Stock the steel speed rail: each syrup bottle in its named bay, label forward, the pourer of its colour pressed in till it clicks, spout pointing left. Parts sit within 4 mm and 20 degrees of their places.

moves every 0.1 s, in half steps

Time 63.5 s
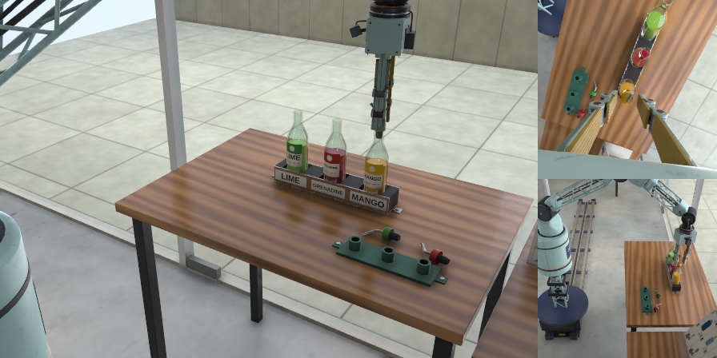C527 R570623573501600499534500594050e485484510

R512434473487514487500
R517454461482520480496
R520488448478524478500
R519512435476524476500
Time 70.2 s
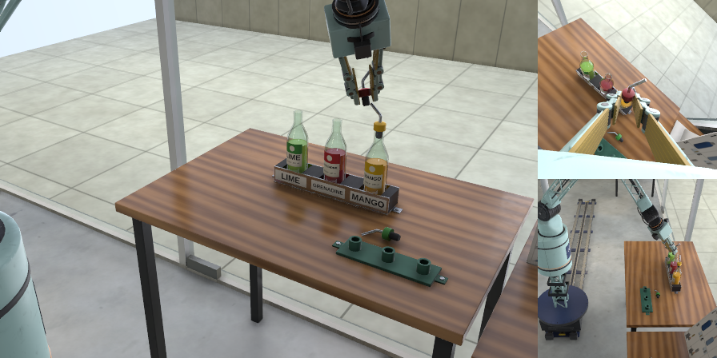C527 R556605565520584551598479495028e468450480

R467494557531516513500
R467502555531516513500
R467514553529516512500
R470520550529516510500
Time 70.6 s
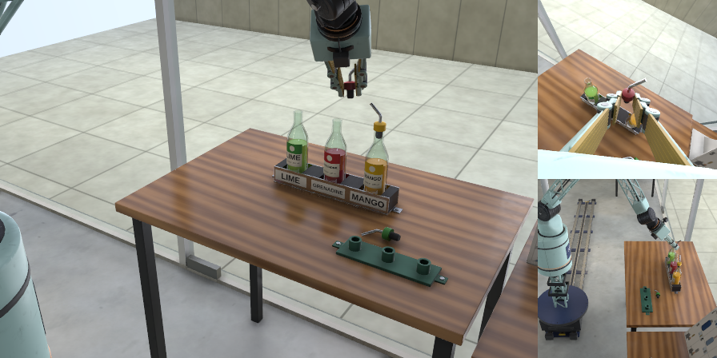C527 R549607576521574564597490480028e468451483

R472532544527516508500
R477540538524516506500
R481548531522518504500
R486554519516516501500
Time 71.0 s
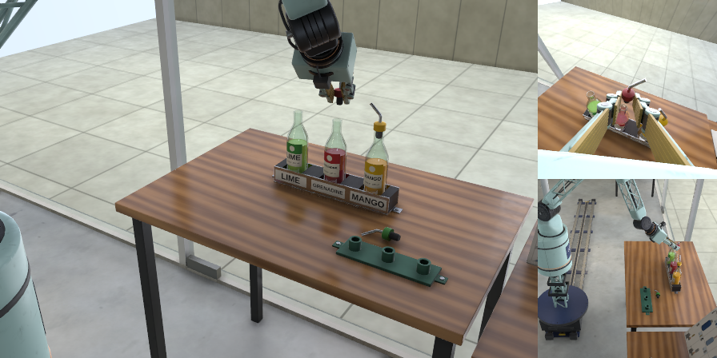C527 R544615583526565572594499467028e472457489

R491552509510512501500
R496538504506506500500
R498524502
hold
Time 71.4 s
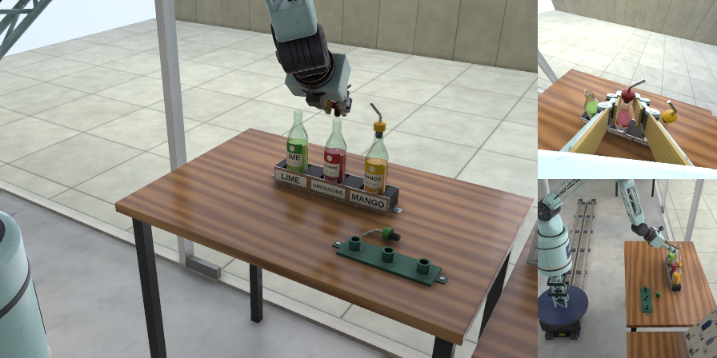C527 R543623584529562573593500463028e476464494

R500502502
hold
R500502500
hold
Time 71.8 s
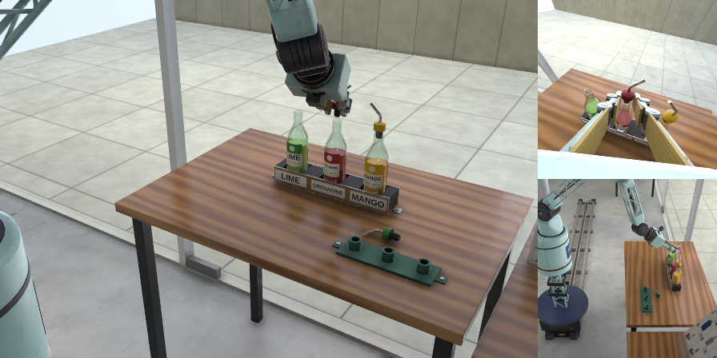C527 R543623584529562573593500463028e477464494

R500500500500502500500
hold
hold
R498502498504500494500
